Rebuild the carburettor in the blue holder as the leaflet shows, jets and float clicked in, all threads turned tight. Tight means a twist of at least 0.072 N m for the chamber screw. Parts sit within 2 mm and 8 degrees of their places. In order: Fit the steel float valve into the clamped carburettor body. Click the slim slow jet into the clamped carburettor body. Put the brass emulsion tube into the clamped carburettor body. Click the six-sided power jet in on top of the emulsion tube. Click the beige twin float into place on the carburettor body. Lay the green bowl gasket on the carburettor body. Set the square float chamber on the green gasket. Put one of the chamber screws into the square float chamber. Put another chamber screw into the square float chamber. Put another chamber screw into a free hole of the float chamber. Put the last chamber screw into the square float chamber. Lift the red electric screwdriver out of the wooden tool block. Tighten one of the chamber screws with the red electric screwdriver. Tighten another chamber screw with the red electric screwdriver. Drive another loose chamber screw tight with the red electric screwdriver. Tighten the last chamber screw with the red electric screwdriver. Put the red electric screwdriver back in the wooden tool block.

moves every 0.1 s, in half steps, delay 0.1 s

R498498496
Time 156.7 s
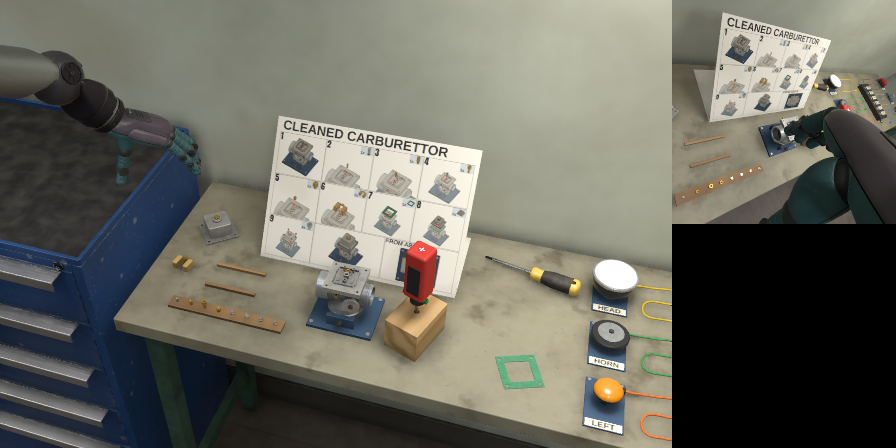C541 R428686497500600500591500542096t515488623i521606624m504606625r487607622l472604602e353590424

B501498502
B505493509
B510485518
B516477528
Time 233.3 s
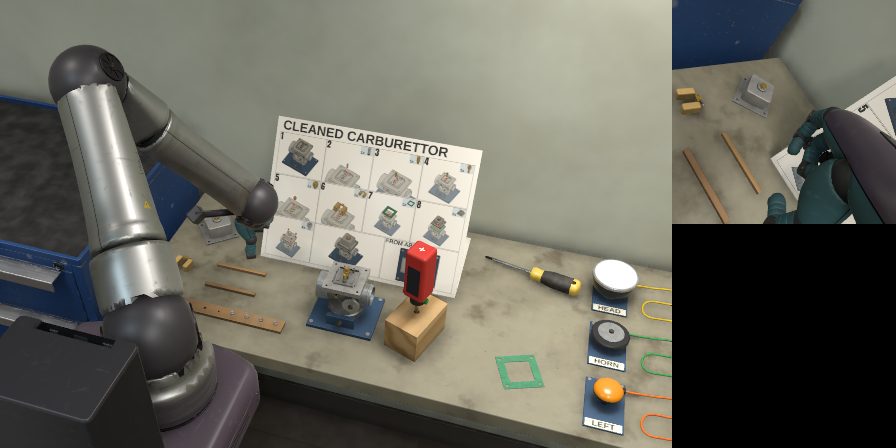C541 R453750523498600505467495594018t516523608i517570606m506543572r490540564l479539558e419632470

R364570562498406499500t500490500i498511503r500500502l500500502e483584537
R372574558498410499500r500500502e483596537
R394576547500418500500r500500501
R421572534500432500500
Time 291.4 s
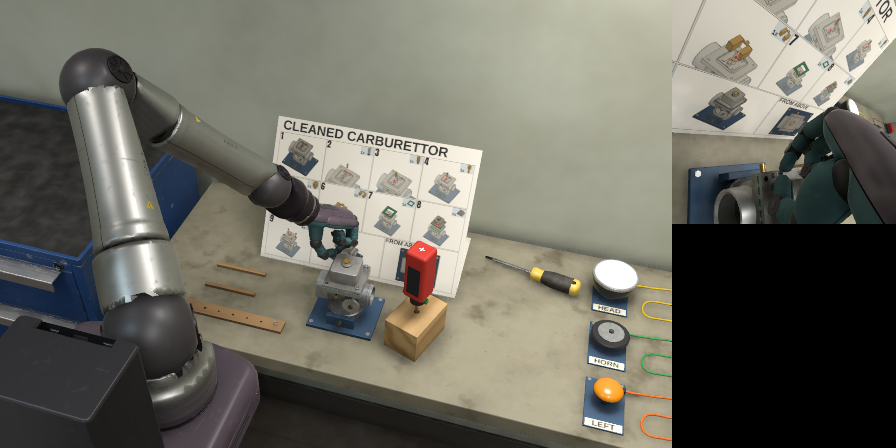C541 R503746509516597481580498559000t517535607i519553608m506545565r490541558l478542552e425629470

R506508495504500522500
R504504498
R500502500
R498502499
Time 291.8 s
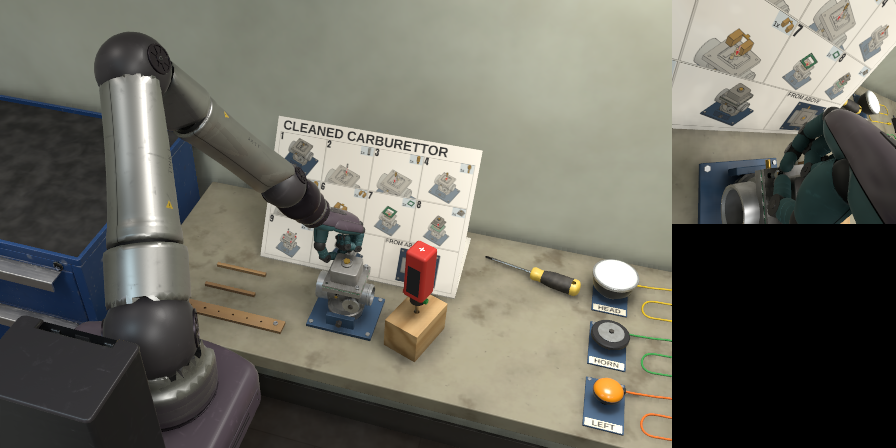C541 R503747508505598483580506559000t517535607i519553608m506545565r490541558l478542552e436624469

R501502498
R502504497
hold
R501504498
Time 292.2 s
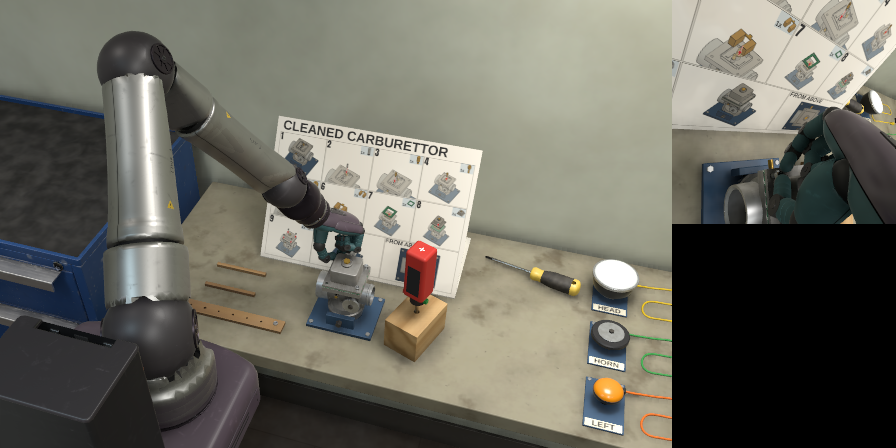C541 R503748508505598483580506559000t517535607i519553608m506545565r490541558l478542552e436624469

hold
R501504498
Rt500505497i501497499r500501500
hold
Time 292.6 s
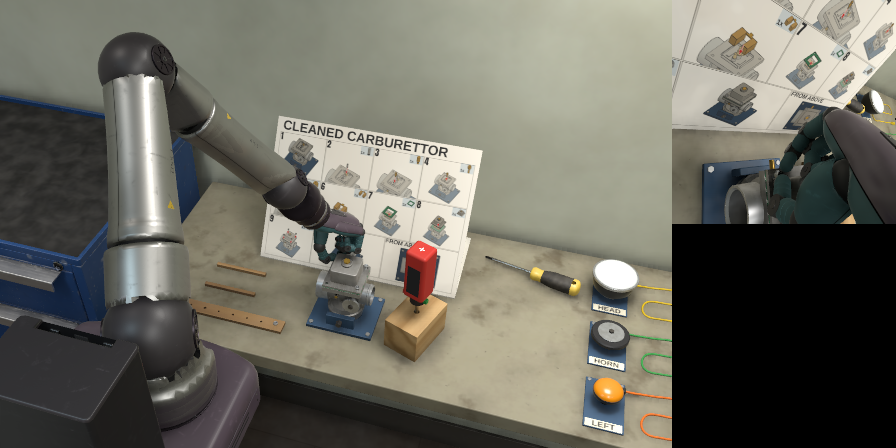C541 R503748509505598483580506559000t517535607i519553608m506545565r490541558l478542552e436625470

R501502496
hold
R501500498
hold
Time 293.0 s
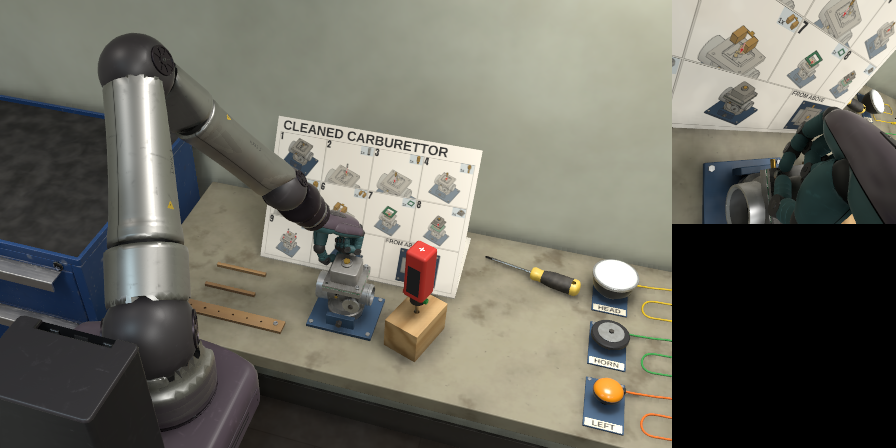C541 R503749508505598483580506559000t517535607i519553608m506545565r490542558l478542552e436625470

hold
Rt500504498i500498499
Rt500501499i500499499
Rt500499500i500501500
Rt500496501i500504500
Rt500494501i500506500
Rt500497500i499507500m500499504r500498503l500499502
Rt501501499i499505500m500500506r500497504l500498505
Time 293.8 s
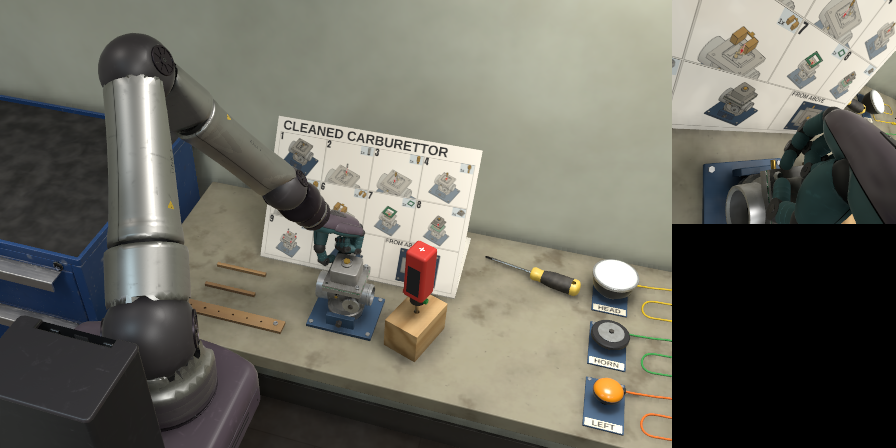C541 R503749509505598483580506559006t517530607i519558608m506544565r490542558l478542552e436625470

Ri499503500m500500506r500499506l500499503
Rm500500505l500500503
Rm500499504r500501503
R501496496m500500503r500500502
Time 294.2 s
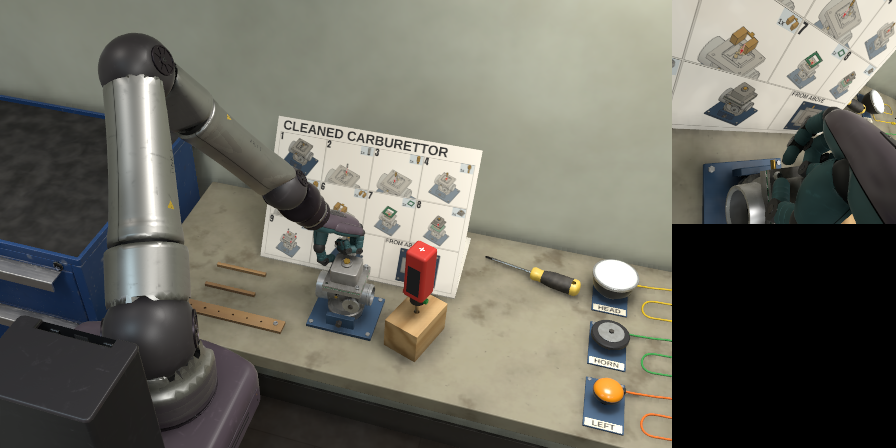C541 R503749509505598483580506559006t518532606i518562608m506544572r490540564l478540557e436625470

R501480496m500500503l501500501
R498462499500498500500r500500501
R477460515501488498500
R452470532500476497500m500500499l500499501
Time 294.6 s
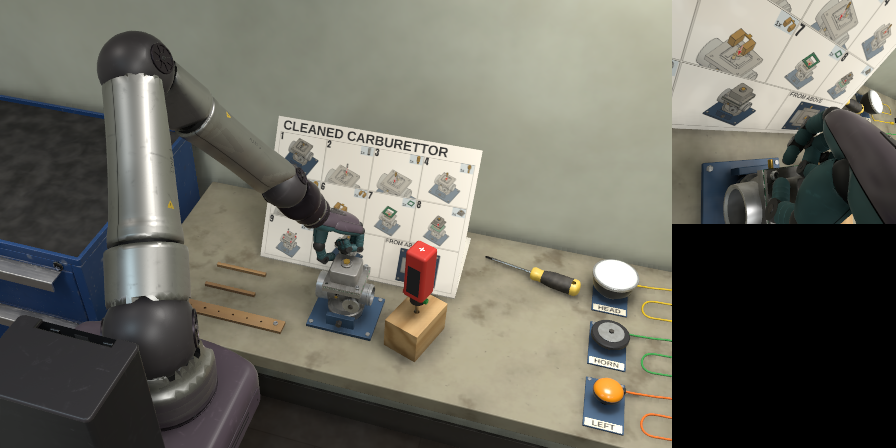C541 R503746509505598483580506560006t518532606i518562608m506543575r490540566l479540558e436622467

R426498545501464496500
R412520547500456493500
R404540537500452493500l500500501
R403552521502452494500
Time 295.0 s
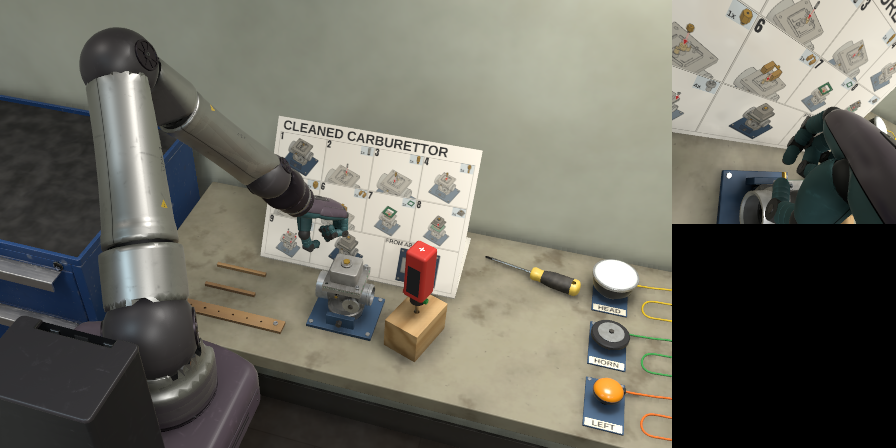C541 R492745516511598484567504574006t518532606i518562608m506543574r490540566l478539559e427624467

R410564494502452494500e407564512
R420570467502452494500e400578509
R440572439502452494500e398590508
R460568419504452495500
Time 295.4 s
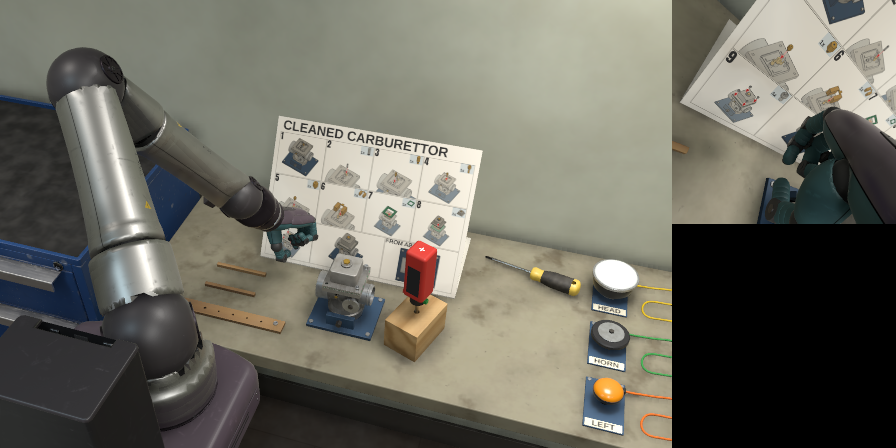C541 R478755515518598489545502589006t518532606i518562608m506543574r490540566l478539560e412634468

R482560403504452495500
R497552394506452495500
R508542397506454495500
R514532406505460496500
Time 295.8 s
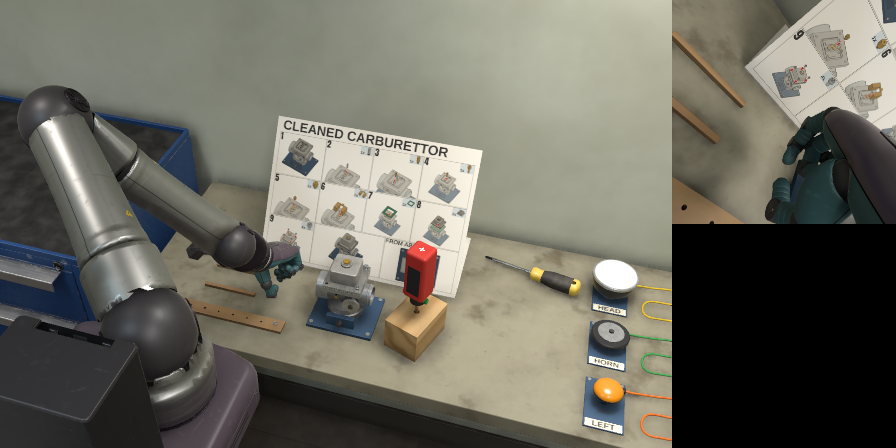C541 R475765501524597496520499598006t518532606i518562608m506543574r490540566l478539560e402651471

R513520435502472497500
hold
hold
hold
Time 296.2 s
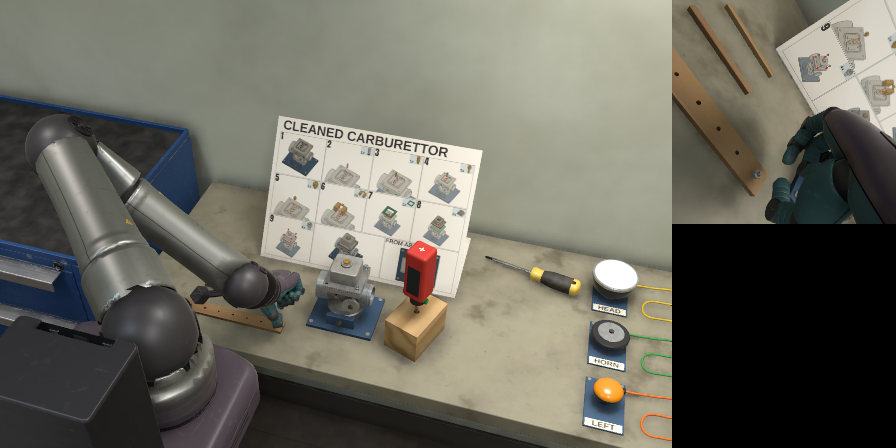C541 R476769491526597501505497600006t518532606i518562608m506543574r490540566l478539560e402659473

hold
R491514499502498501500e491518499
R484528498e487530498
R483534500e485538497
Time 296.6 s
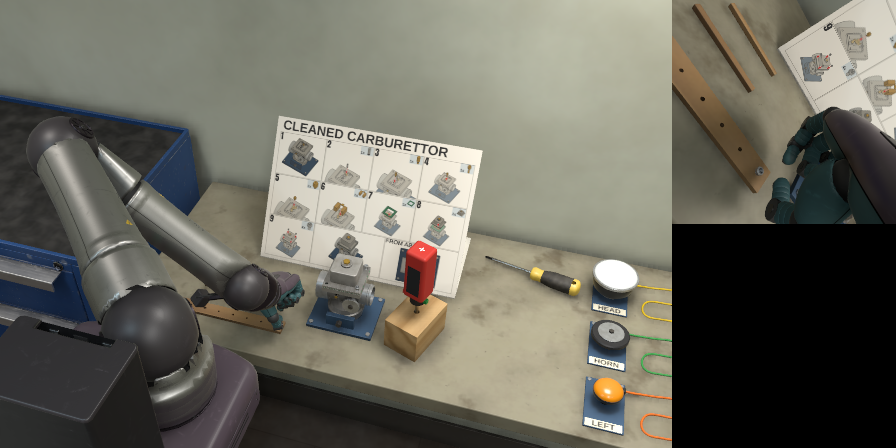C541 R475770491525597502504497600006t518532606i518562608m506543574r490540566l478539560e402661473

R488528499e491528499
R496518499e496520499
hold
hold
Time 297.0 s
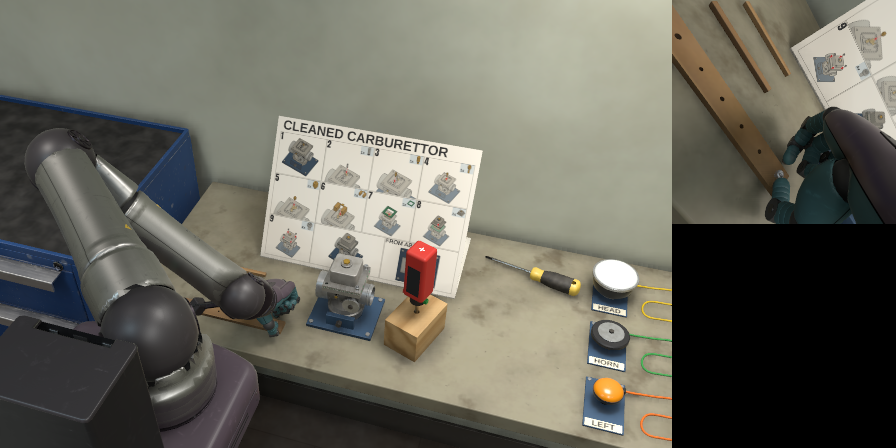C541 R474774491525597502504497600006t518532606i518562608m506543574r490540566l478539560e400665473

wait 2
Rt500505500i500495500
hold
Ri500495500
Rt500497500i501495500
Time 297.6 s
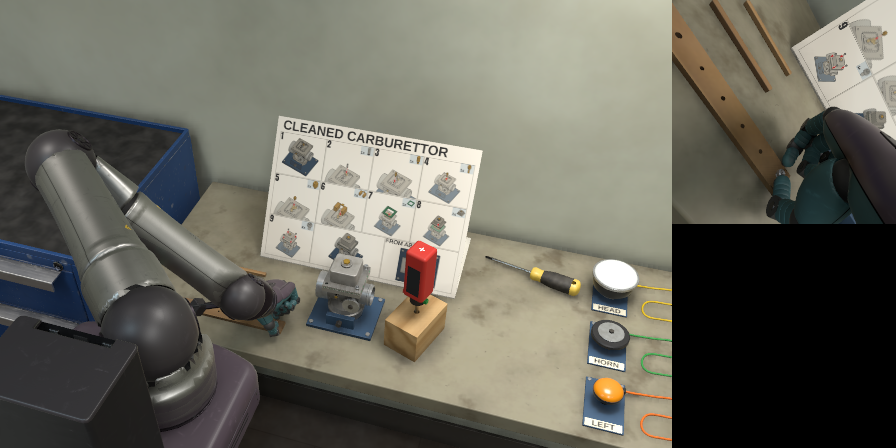C541 R474774491525597502504497600000t518535606i518558608m506543574r490540566l478539560e400665473

Ri501495500
Rt500498500i500499500
Rt500502499i500499499m500500499r500500499l501500499
Rt500504498i500498498m500500497r500500497l501500497
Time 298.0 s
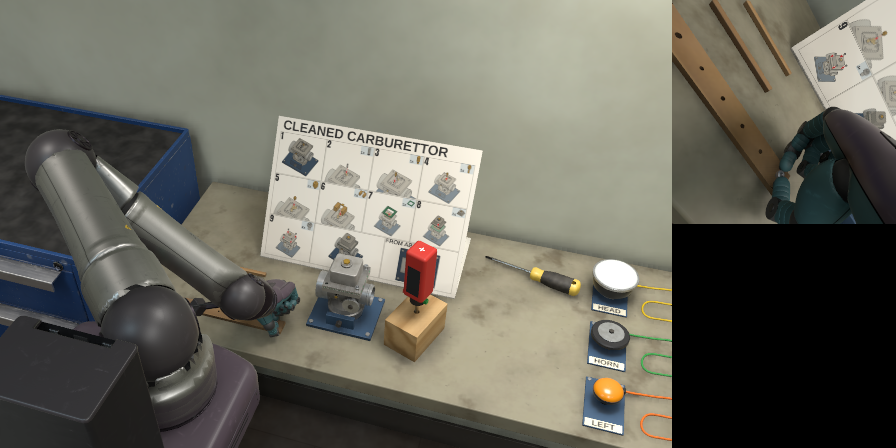C541 R474774491525597502504497600001t518533606i519554608m506543574r490540566l478539560e400665473

R500490497t500505498i500497498
R500474497500498500500i501496498m500500497r500500497l500500497
R504452498500490500500m500500497r500500497
R508428499500476500500m500500497r500500497l500500498e516446499
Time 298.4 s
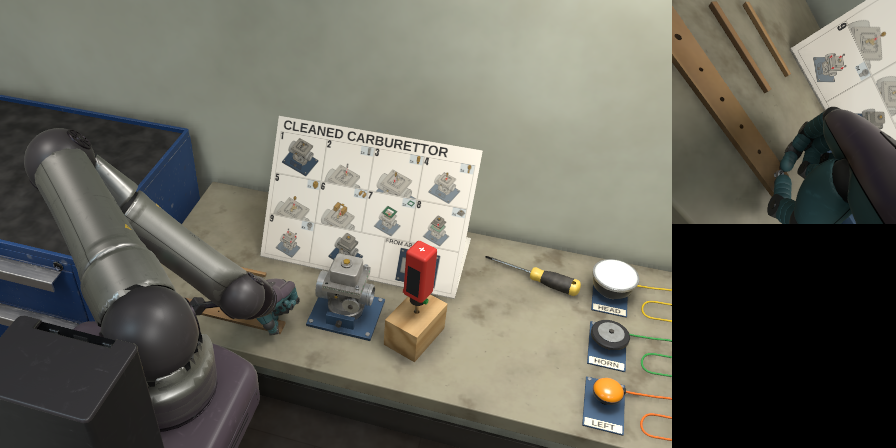C541 R474772491525597502504497600000t517535606i519554607m506544571r490540562l479539556e400662472

R517412500499466502500m500500497r500500497l500501498e532440503
R529402501500458503500m500500497r500501498l501501498e545442510
R540402502502456501500
R554406504500456500500m500501498r499501499l500501498
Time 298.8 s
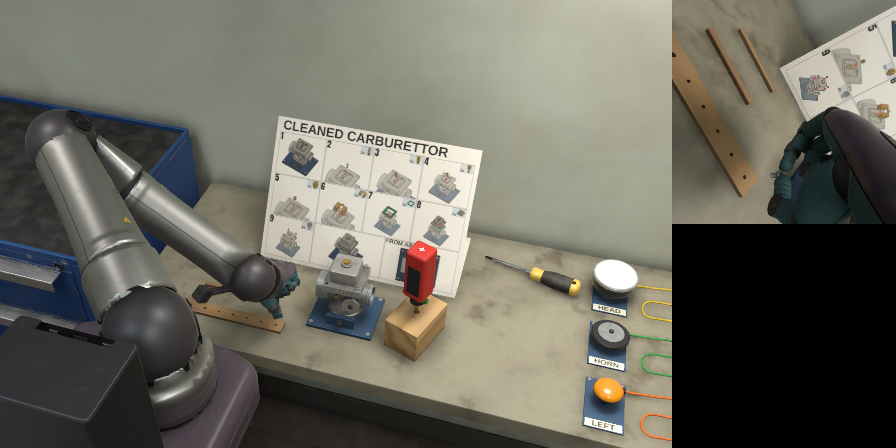C541 R475761492525597506488497599000t517535606i519554607m507544567r490540559l479540554e404655473

R564414507500456500500
R575422510500456500500
R583434511500454500500m500500499r500501499e598490532
R591448511500454500500e604504533
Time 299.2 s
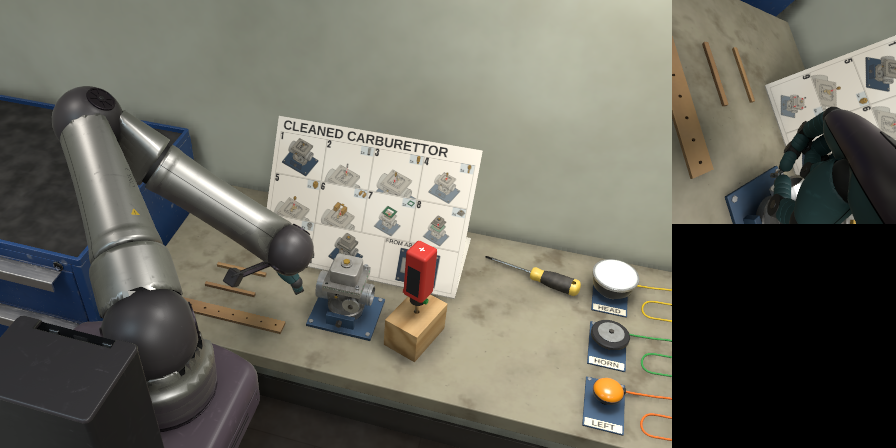C541 R486745494522597513462497592000t517535606i519554607m507545565r490541558l478541552e419647477

R580478509499462502500e597524533
R554516504499474502500
R526536499
R507532497
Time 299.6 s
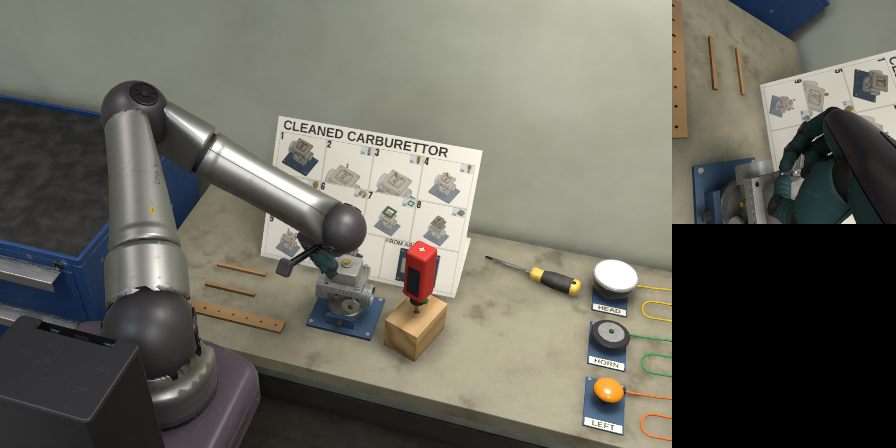C541 R498742496519597516444497583000t517535606i519554607m507544564r490542558l478541552e432651482

hold
hold
hold
hold
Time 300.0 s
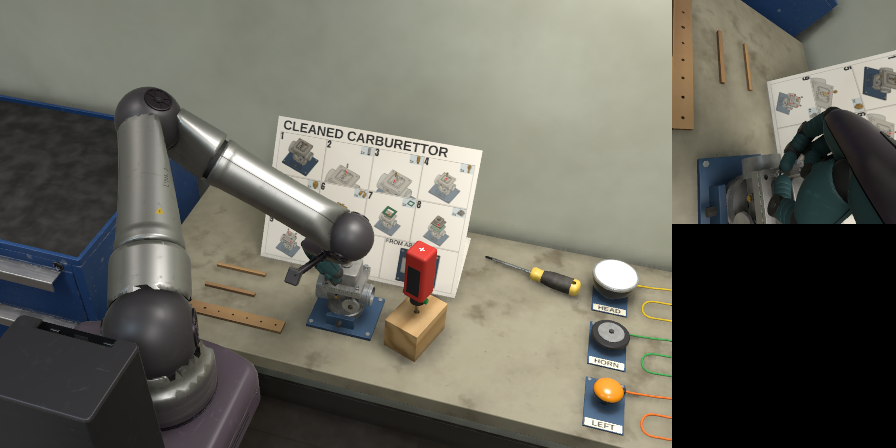C541 R498746496519597516443497582000t517535606i519554607m507544564r490542558l478541552e433653482

R501502498502500497500
R501506498503500492500
R501510498505502489500
R500508500
R500506500
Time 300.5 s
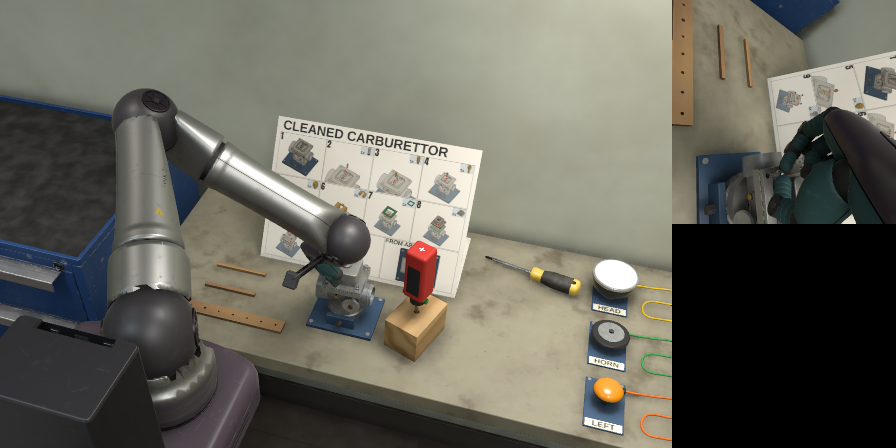C541 R498747496523596518443498582000t517535606i519554607m507544564r490542558l478541552e431653482

R501504498
hold
R502504497
hold
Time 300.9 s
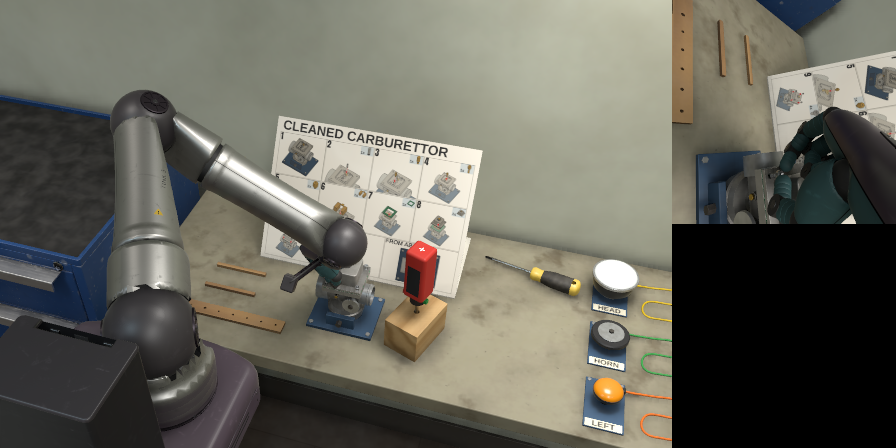C541 R498748496524595519444498583000t517535606i519554607m507544564r490542558l478541552e431654482

R500504497
hold
R500502497t501504498i500497499
R501502498
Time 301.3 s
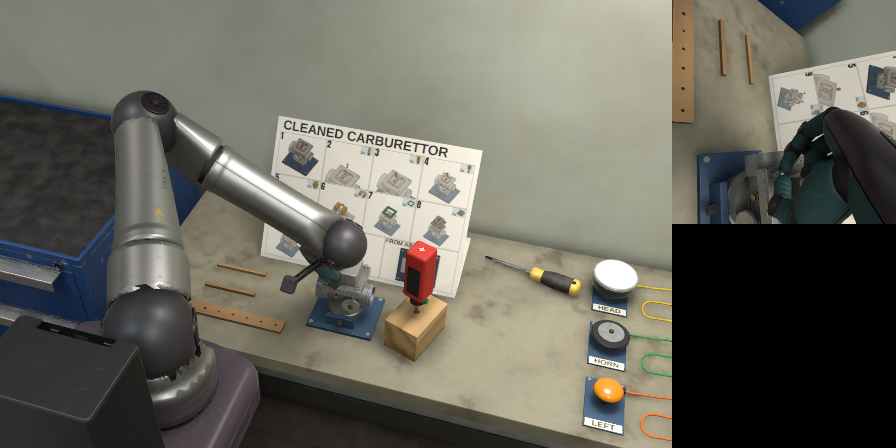C541 R498748496524595519444498583000t517535606i519554608m507544564r490542558l478541552e431654483

R501504498
hold
Rt501503499l500500501
Ri500498499m500500502r500500501
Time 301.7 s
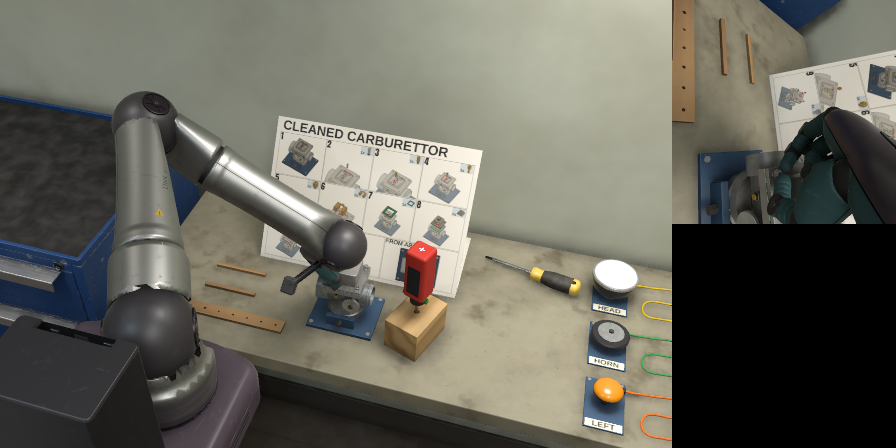C541 R498749496524595519444498583000t518535606i519554608m507544565r490542558l478541553e432655483

Rr500500502l501499502
Rm500500503
hold
Rt500502499
Rt500501500i500499500m500500499
Rt500499500i500501500
Rt500496501i499503500
Rt500495501i499506500
Rt500498500i499507500m500500502r500500502l500500502
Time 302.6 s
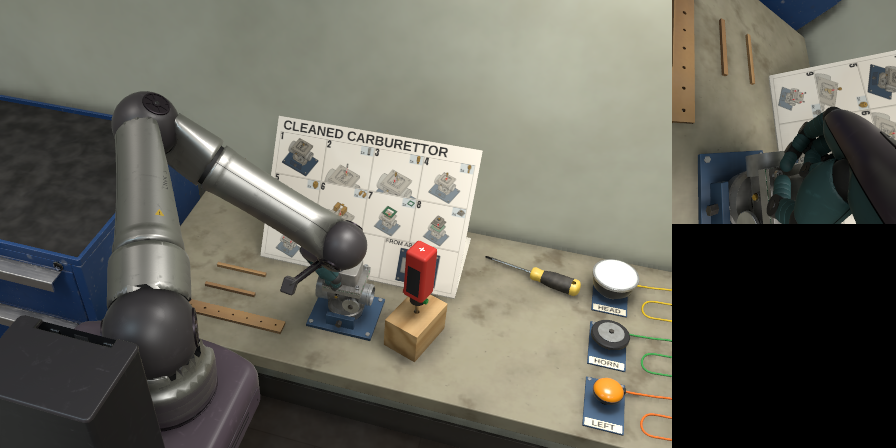C541 R498749496524595519444498583002t518533607i519556608m507544566r490542560l479540554e431655483

Rm500501503r500498503
Rm500501504r500498503
Rm500499505r500499503l500500502
hold
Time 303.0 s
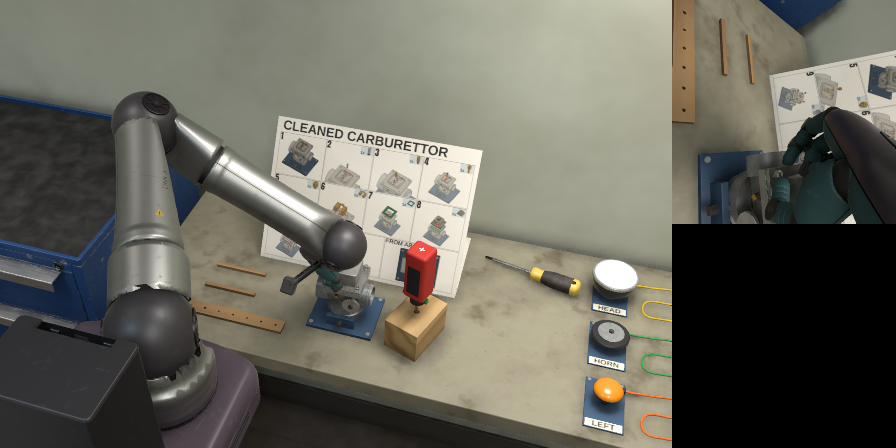C541 R498749496524595519444498583006t518532606i518562608m507545570r490540563l479540556e431655483

R501496496m500499503r500500502l500500502
R502480497m499500503r500500502
R502462497
R510446497499510502500l500499501e487466488
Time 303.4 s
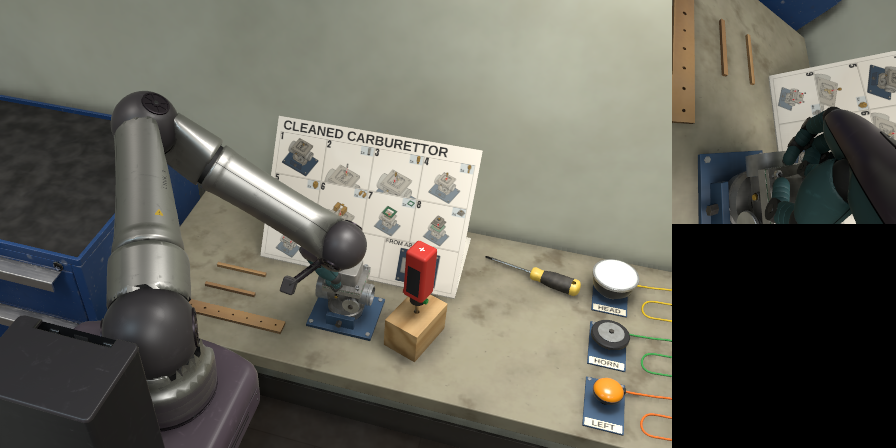C541 R498748496524595519444498583006t518532606i518562608m506543574r490540565l478540558e431653482

R518440496496522505500e486462485
R530444492495534506500
R539450491496540509500l501500501
R547456490496544509500
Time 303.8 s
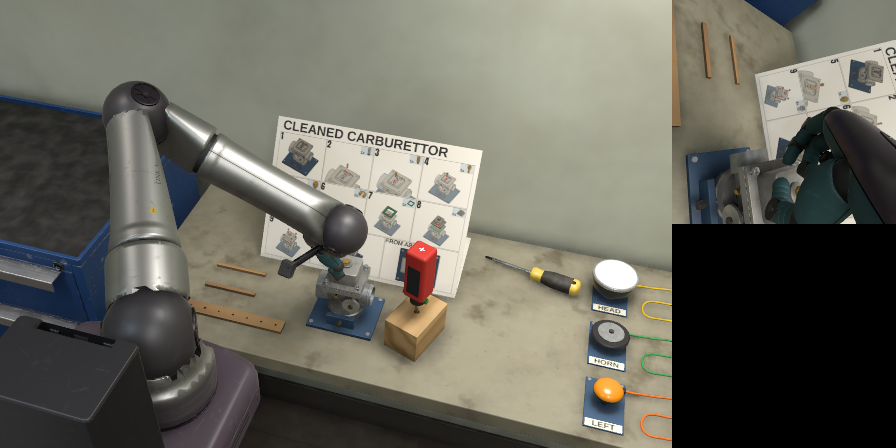C541 R501739495523596514454498589006t518532606i518562608m506543574r490540566l478539559e430647480

R550460489495546511500
R553462489497546510500
R551462488497546510500e510478493
R553462489497546510500e511482495
